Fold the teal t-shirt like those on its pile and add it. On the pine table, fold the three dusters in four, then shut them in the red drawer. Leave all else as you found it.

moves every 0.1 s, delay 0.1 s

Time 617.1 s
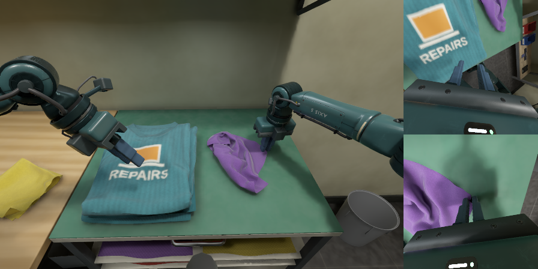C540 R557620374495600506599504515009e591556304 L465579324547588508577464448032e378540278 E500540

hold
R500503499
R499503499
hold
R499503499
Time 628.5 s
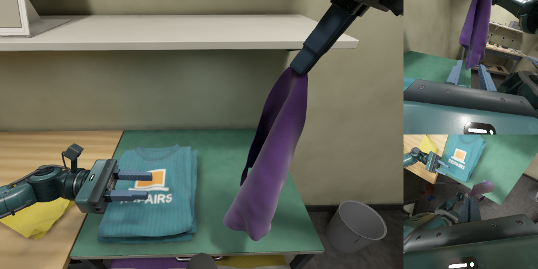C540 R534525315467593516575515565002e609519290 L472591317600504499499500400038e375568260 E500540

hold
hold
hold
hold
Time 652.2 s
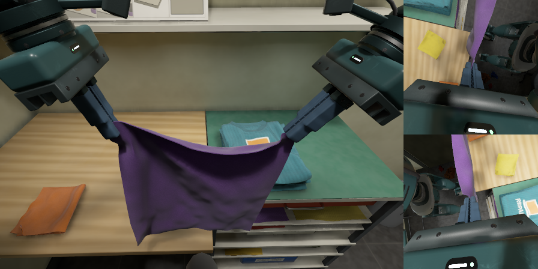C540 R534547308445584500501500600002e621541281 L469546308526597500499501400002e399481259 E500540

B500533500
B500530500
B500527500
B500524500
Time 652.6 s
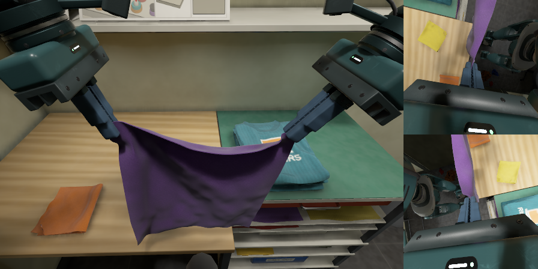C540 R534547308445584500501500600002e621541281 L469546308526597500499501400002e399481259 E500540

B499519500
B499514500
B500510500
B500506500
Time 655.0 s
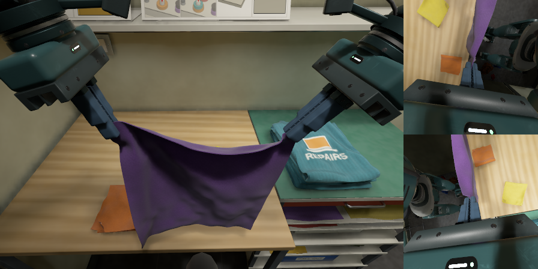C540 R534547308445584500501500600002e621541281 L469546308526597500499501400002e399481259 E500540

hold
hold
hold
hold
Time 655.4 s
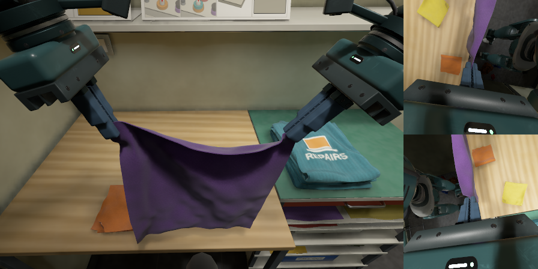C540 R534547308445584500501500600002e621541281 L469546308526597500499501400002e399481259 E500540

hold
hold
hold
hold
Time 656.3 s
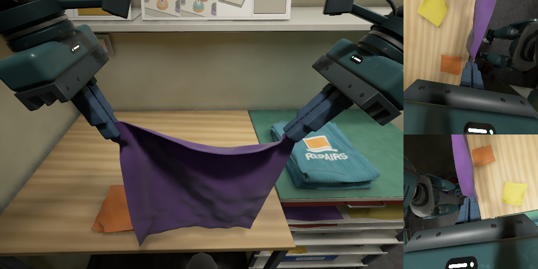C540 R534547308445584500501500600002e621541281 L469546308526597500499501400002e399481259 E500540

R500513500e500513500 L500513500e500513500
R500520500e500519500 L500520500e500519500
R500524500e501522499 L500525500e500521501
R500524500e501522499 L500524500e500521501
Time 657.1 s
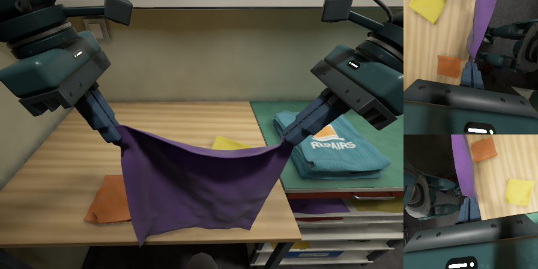C540 R534549308445584500501500600002e621541280 L469548308526597500499501400002e399480259 E500540

R500519500e500520501 L500518500e500520500
R500514500e499517502 L500514500e500519498
R500507500e499510502 L500508500e500512498
hold
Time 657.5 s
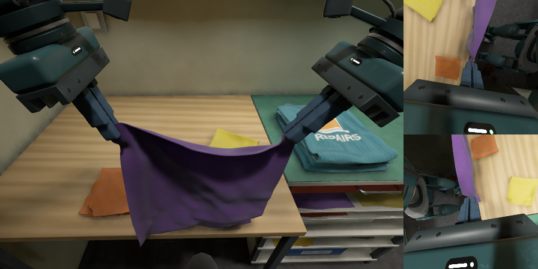C540 R534547308445584500501500600002e621541281 L469546308526597500499501400002e399480259 E500540

hold
R500501500
hold
hold
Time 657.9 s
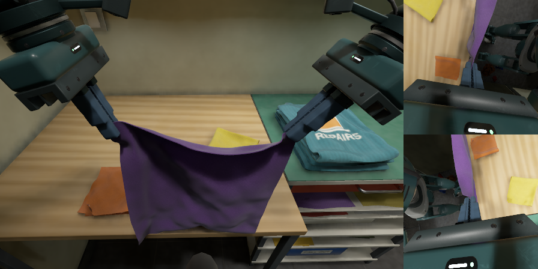C540 R534547308445584500501500600002e621541281 L469546308526597500499501400002e399481259 E500540

hold
hold
hold
hold
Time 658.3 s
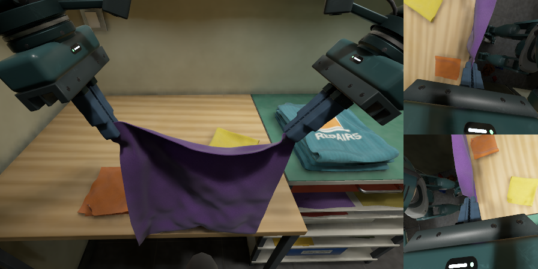C540 R534547308445584500501500600002e621541281 L469546308526597500499501400002e399481259 E500540

hold
R500501503 L500501503
R501502507 L500502508e498505509
R502505512501500499500 L501505515e497509517
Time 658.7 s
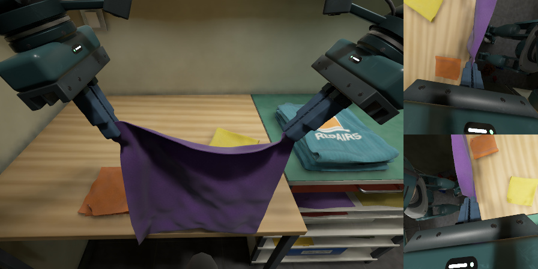C540 R535548309445584500501500600002e621541281 L469547309526597500499501400002e399481259 E500540

R502507517 L502508520501500500500e499511521
R503508520501501499500 L502509521e499512522
R503509520501501498500 L502510521501501500500e499513521
R502511519502500498500 L501511521502501500500e499514520
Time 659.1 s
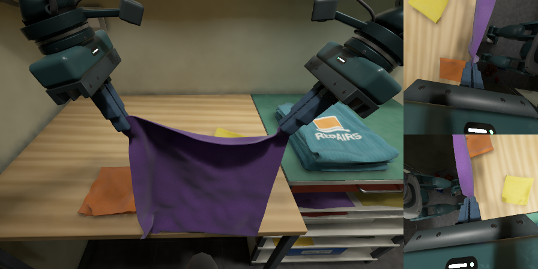C540 R536551316447585502502499600002e620543283 L470550317526597501499501400002e399485268 E500540

R501512519503500499500 L501512520502500500500e498514518
R501513519 L501513519503500499500e499513516
R501514519503500499500 L502514519503500499500e501511514
R501516518503500499500 L501515518503500500500e501512515
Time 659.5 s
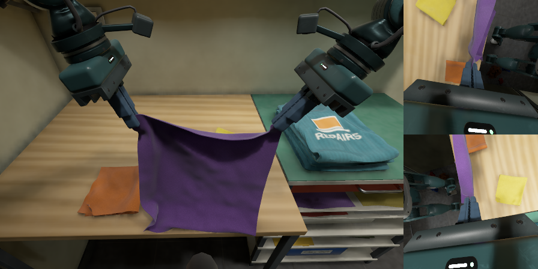C540 R537556325448585504501496600002e618545285 L470556326526596504498505400002e398491276 E500540

R502517518503500499500 L501516518503500500500e500514515
R502516518503501499500 L501517518503500500500e502512513
R501517518502501499500 L501516518
R501517518502500499500 L501515518503500500500
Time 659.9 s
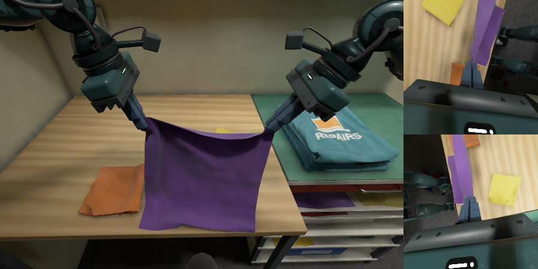C540 R537563333450586508502492600002e617547286 L471563334526596508499508400002e399497283 E500540

R500516518503500499500 L501516518503500500500
R501516518503500499500 L501517517503500500500
R501516518503500499500 L501516517503500500500
R500516518503500499500 L501516518503500500500
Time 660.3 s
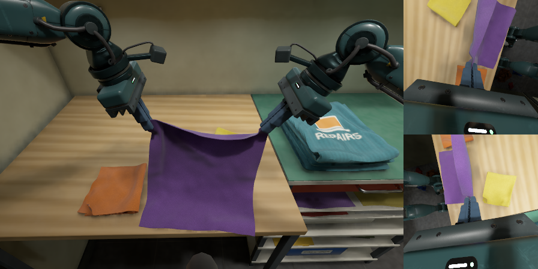C540 R538570341451586511501488599002e615550288 L471570342526596511499512401002e401500288 E500540

R501516517503501499500 L500516518503500500500
R501516517504501499500 L500516517504500500500
R500516517504500499500 L501516517504500500500e501515511
R500517517503500499500 L501517517503500500500
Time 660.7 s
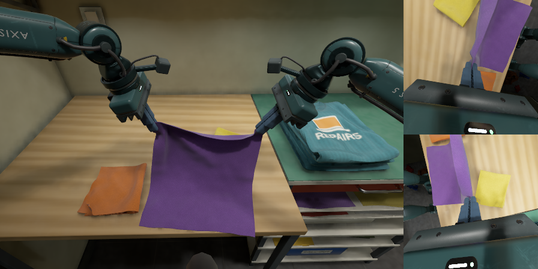C540 R538578349452586516501483599002e613553289 L471577350526595516498517401002e404503292 E500540

R501517516503500499500 L500516517503500499500
R500512512 L501511512
R500506507 L500507506502500500500
R500503503501501500500 L500503503
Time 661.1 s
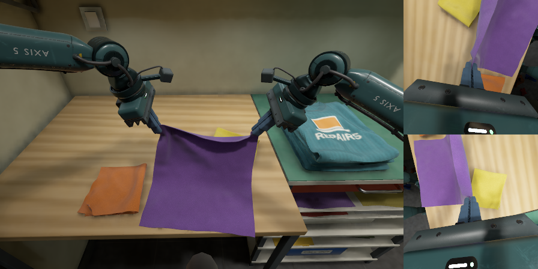C540 R538584355453586518501480598002e611556291 L472583356526595519498520402002e405509296 E500540

hold
hold
hold
hold
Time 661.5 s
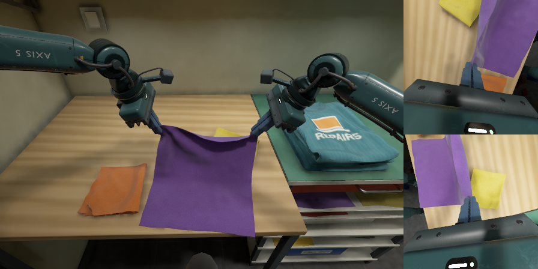C540 R538585356453586519502479598002e611556291 L472584357526594520498521402002e405510297 E500540

hold
hold
hold
hold
R500496501 L499499501
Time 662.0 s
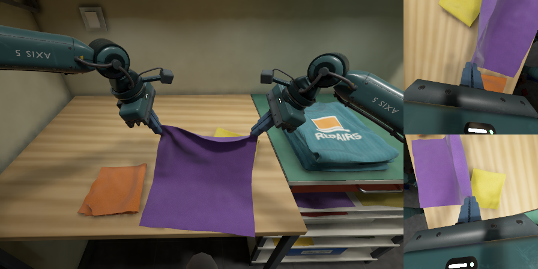C540 R538585355453586519502479598002e611556291 L472584356526594520498521402002e405510297 E500540

R499492502 L498497501
R497488503 L497496501
R496486503500499499500 L496495501
R496490502501499499500 L496497501501500500500
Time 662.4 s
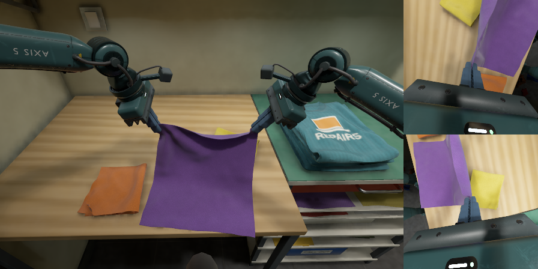C540 R538581356453586519502479598002e610555292 L471583357526594520498521402002e405510296 E500540

R496498499502500500500 L496501499502500500500
R496506496503500500500 L496505496503500500500
R497512493504500499500 L496508494504500500500e491504495
R498515489504500499500 L496510492504500500500e488508495
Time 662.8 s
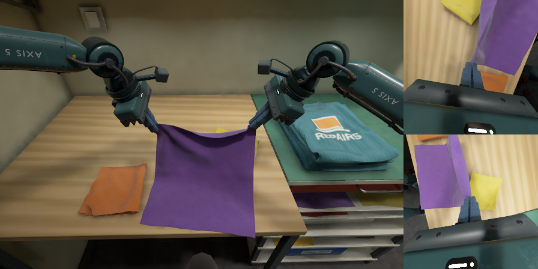C540 R536580356454586521501476597002e609554292 L469583356526594522498524403002e403509295 E500540

R498516488503500500500 L496512490503500500500e489506495
R498516488503500500500 L497511490503500500500e488508495
R497515488504500499500 L497511490503500500500e487511495
R498513488503501499500 L497511490503500500500e489508495
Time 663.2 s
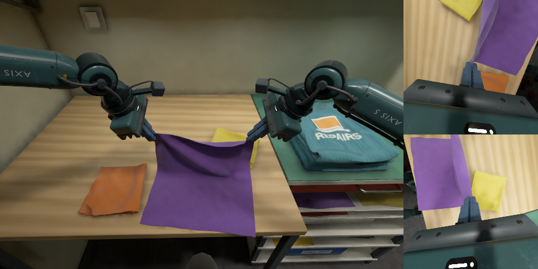C540 R535587351455585526501471596002e613557288 L467588352526593528498529404002e398513293 E500540

R498512489503501500500 L497510490504500500500
R498511489503500500500 L497510490503500500500e491507495
R498511488503500499500 L497508490503500500500e489512495
R498511488503500499500 L497509489503500500500
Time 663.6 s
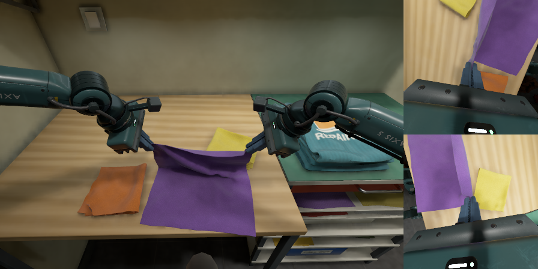C540 R534592346456584531501466594002e615560284 L466592348526591532498534406002e394516291 E500540

R499510487503500500500 L498509489503500500500
R499510487503500500500 L498509489503500500500
R499509488503500499500 L498508489503500500500e491510495
R498506490 L498507491502500500500e492512496
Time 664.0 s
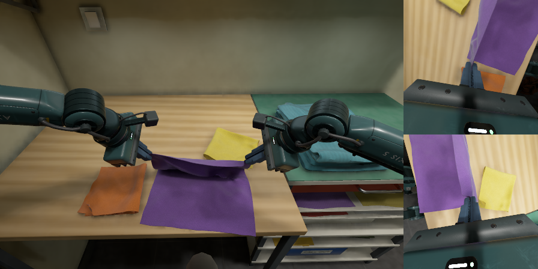C540 R533597340456583535501461592002e618561280 L465596343526589537499538408002e390519289 E500540

R499504494501500500500 L499504495e494508497
L500502498501500500500
hold
hold
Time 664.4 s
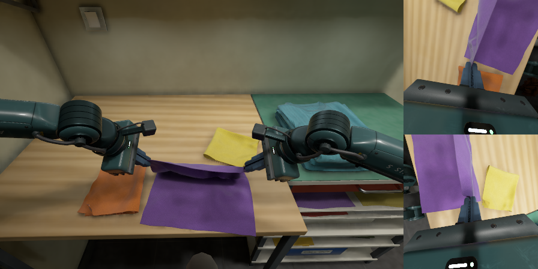C540 R532599337457582537501459591002e619562278 L465598340526588539499540409002e388523288 E500540

hold
hold
R500501498 L500501499
R500504495501500500500 L500504497
R500508492 L499508494501500500500
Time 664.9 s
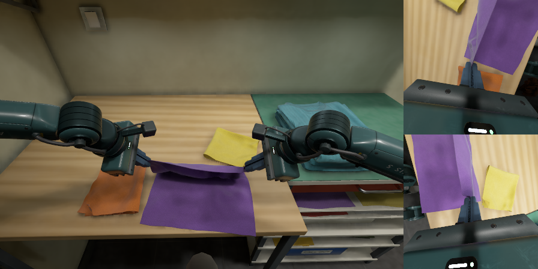C540 R532599337457582537501459591002e619562278 L465599340526588539499541409002e388523288 E500540

R500510489501500500500 L499510491502500499500
R500511487501500500500 L500511490
R500511487502500500500 L500511490501500500500
R500511487 L500511490502500500500
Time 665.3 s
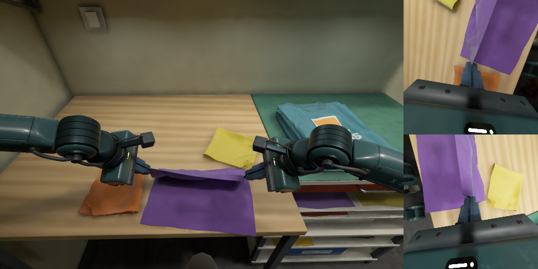C540 R532603332457582538501458591002e621563275 L464603337527587540499542409002e386526287 E500540

R500511487501500500500 L499511490
R500511487502500501500 L499511490501500500500
R501511486 L500511490501500500500
R500510486501500500500 L500511489502500500500
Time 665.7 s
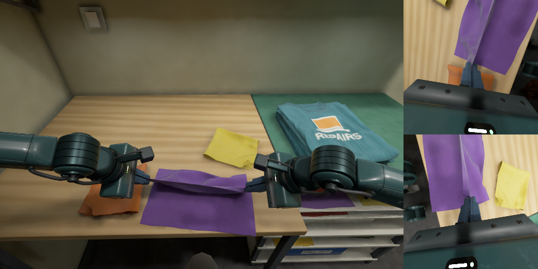C540 R532608327457580541501455589002e623565271 L464608332527587542499544410002e385530286 E500540

R500510487501501500500 L499511489
R500510486501501500500 L499510489501500500500e496516496
R500510486502500500500 L500509489502500500500
R500510486 L499510489
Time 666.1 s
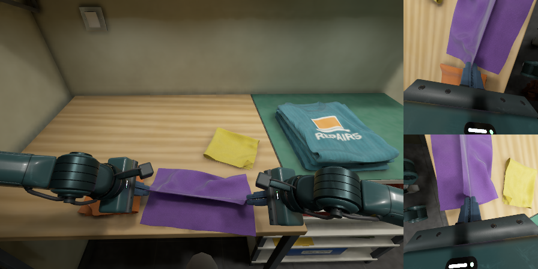C540 R532612321457580542502454589002e624567267 L464612327527586544499546411002e383535285 E500540

R501509486 L499510489
R501509486 L500510488
R500509485501500500500 L500509487501500500500
R500509485 L499509488e497512495
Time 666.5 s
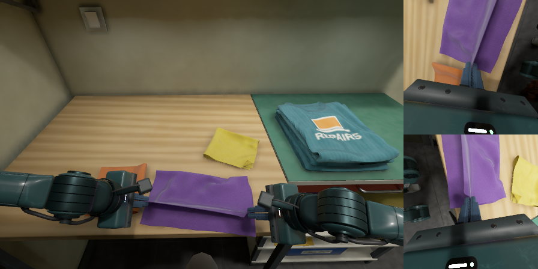C540 R533617314457579543501453588002e625568263 L464617322527585545499547412002e382540284 E500540

R500508486 L499508488e497516493
R500506489 L499506492
R501504493 L500504495
hold
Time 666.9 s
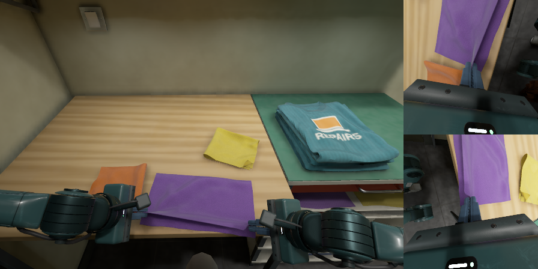C540 R532620308457579544501452588002e626569260 L463620317527585546499548412002e380545281 E500540

R500501499
hold
hold
L500500499
R500500499500500500505 L500499498500500500510
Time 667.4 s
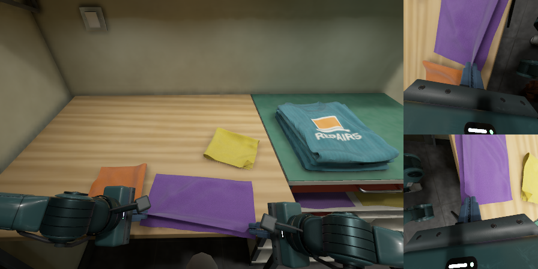C540 R532620308457579544501452588003e626569259 L463621317527585546499548412002e380545281 E500540

R500499498499500499500 L500499497499500500506
R500499498498500499509 L500499497498500500504
R500499499498500500500 L500499498498500500500
R500499499498500500506 L500499500498500500507
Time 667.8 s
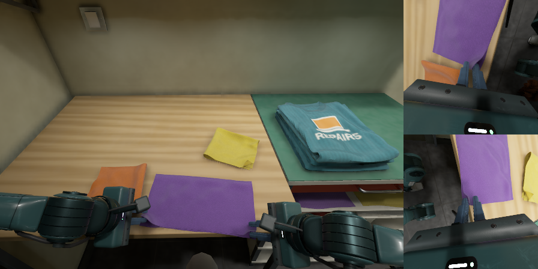C540 R532620307457580542501453588012e626569259 L464620315527586544499546411011e380545281 E500540

R500498500 L500499500497500500500
R500498500499500500500 L500499500
R500499500 L500499500499500500500
R500500501499500500500 L500499500499500500500
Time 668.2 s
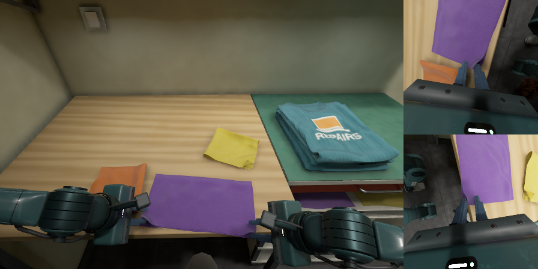C540 R533620307457581541501455589018e626569260 L463620315527587542499544410017e380544281 E500540

R500500501
L500500500500500500503
hold
hold
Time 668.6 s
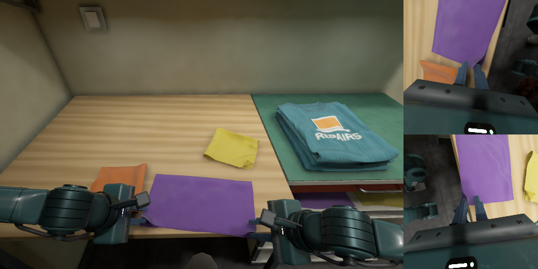C540 R533619307457581540501456590018e626569260 L463620316527587541499543410020e380544281 E500540

hold
hold
B496499500
B486495500
B475492500
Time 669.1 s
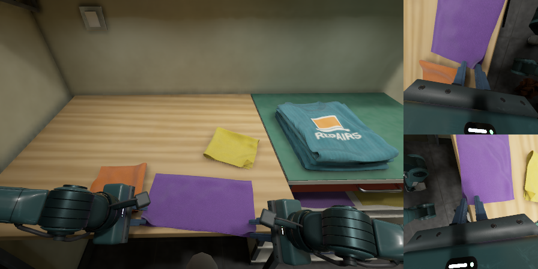C540 R533620307457581540501456590018e626568260 L464620315527587541499543410020e380544281 E500540

B473492500
B483495499
hold
hold
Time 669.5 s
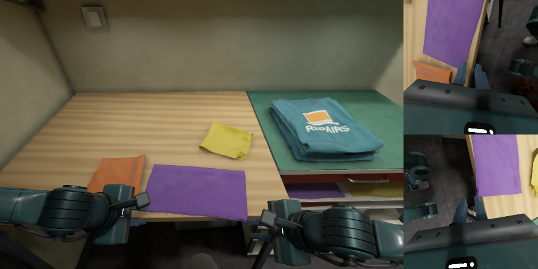C540 R533619307457581541501456590018e626569261 L463619316527587541499543410020e380544282 E500540

hold
hold
hold
R500500500500500500505
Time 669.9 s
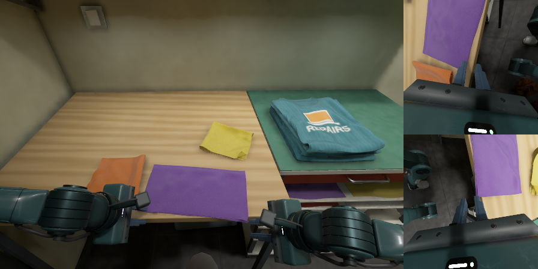C540 R533619307457581540501456590018e626569260 L463620315527587541499543410020e380544281 E500540

R500501501 L500496501498499500500
R499502502501501498510 L501491503495497500503
R498503503501501497500 L503483507491495499500
R497503504501502496509 L505478509488493499500
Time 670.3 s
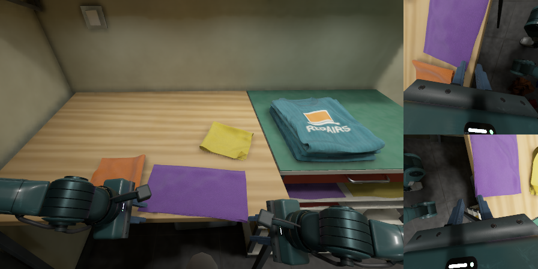C540 R532620308459581541501455589033e625569261 L464617316526589537502538407023e381542282 E500540

R498503505502502496500 L507479510486491499500
R498503504502502496503 L509482510487490498503
R498503504502502496500 L512486512490487498500
R498502504501502497503 L516489513493485499500
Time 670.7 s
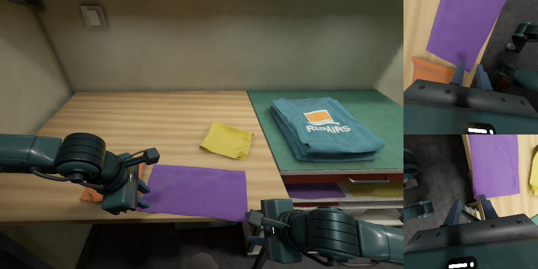C540 R531621309465583544501453588044e622573264 L467608321524594523517519403026e385535287 E500540

R499502504501502498500 L520490514494485500500e523490522
R499501504502501498503 L524491515494485500503
R499501503501501498500 L527492514495485500500
R498500503501501497503 L529493514495484500500
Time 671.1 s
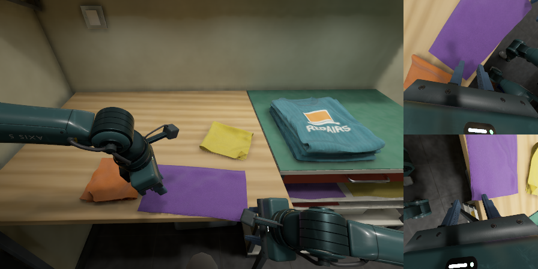C540 R531622311469583547501451587050e620576266 L477603327519596519539510409029e395531296 E500540

R499501504501501497500 L530494515494484499500
R499501504501502498504 L532495515494484499503
R499501504501502498500 L532496514494485500500
R500501503501501497500 L531497514495485500500
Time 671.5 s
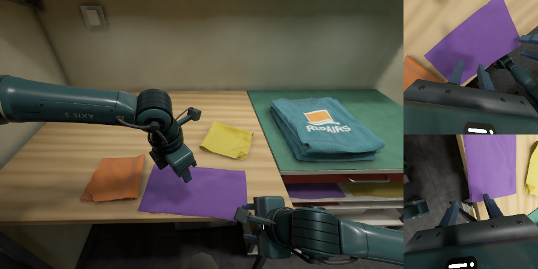C540 R530622313473583549502450586057e617578269 L491601334515598514561502420032e410531306 E500540

R499501504501501498500 L530499514496484500500e534499512
R499502504501501498500 L529501513496484500503e534499510
R499502503501501498500 L528503513497484500500
R499502503501501498500 L528506513499483501500
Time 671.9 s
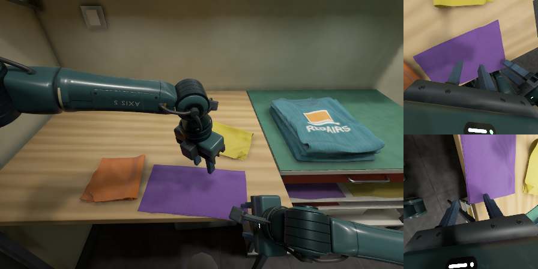C540 R530623315477583550501449586057e615580270 L504601340512599511578497438035e426531311 E500540

R500502504 L529509513499484501500
R500502504500501499500 L529511512499484501503
R499502504501501498500 L529513512499484501500
R499502503501501498500 L529516512499484501500
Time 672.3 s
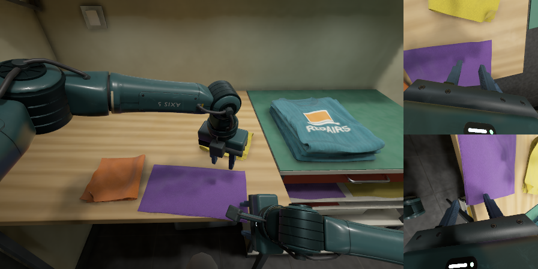C540 R530624316480583551501448585057e614581272 L517605345507599511592498460038e442534314 E500540

R500503503500501498500 L529517512499483501500
R500503504 L529518511499484502500
R500502503 L522514508500489501500
R500501501501500499500 L513509505500493500500
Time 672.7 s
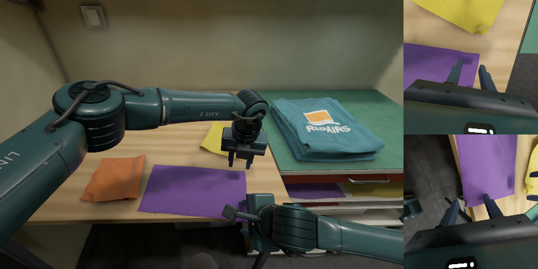C540 R530626318483584552501447585057e612582273 L530613350502600510599500483038e462541312 E500540

L505504503
L501501501501499500500
R500500500 L500500500
hold
